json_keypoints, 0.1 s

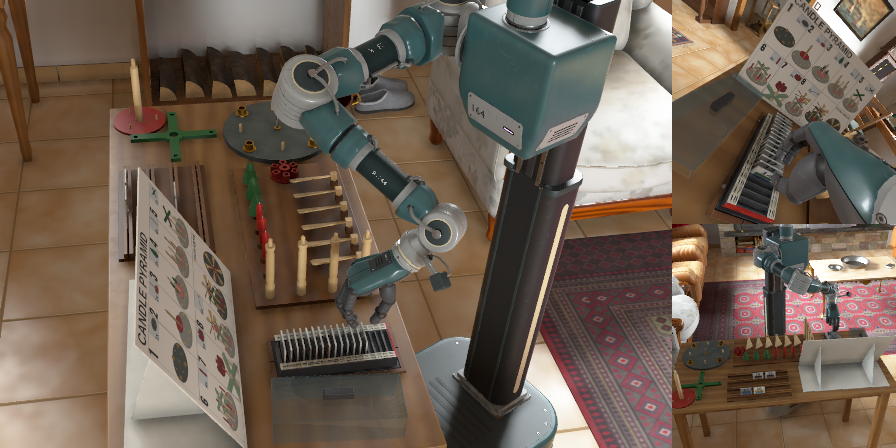R 426 84 89, 6 -4 -100, 86 -50 7, 20, tips 15 28 124, 23 63 125, 6 63 125, -10 41 59, -22 41 53. Base. Camera 1134 878 1155, -48 -61 -63, -81 59 5
{"arm": {"points": [419.1, 88.5, 208.6, 408.9, 93.8, 87.5, 443.6, 73.6, 90.3], "thumb": [14.5, 27.8, 123.8], "index": [23.1, 63.3, 125.0], "middle": [6.1, 62.8, 125.2], "ring": [-10.3, 41.3, 59.5], "little": [-22.1, 40.8, 53.4]}, "base": [0.0, 0.0, 0.000]}

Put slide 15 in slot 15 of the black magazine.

{"arm": {"points": [421.0, 79.9, 252.6, 410.7, 85.1, 131.5, 445.5, 64.8, 134.4], "thumb": [15.0, 28.5, 124.2], "index": [24.1, 65.1, 125.4], "middle": [6.0, 63.8, 125.3], "ring": [-10.2, 40.6, 63.9], "little": [-21.5, 39.7, 57.1]}, "base": [0.0, -0.1, 0.000]}
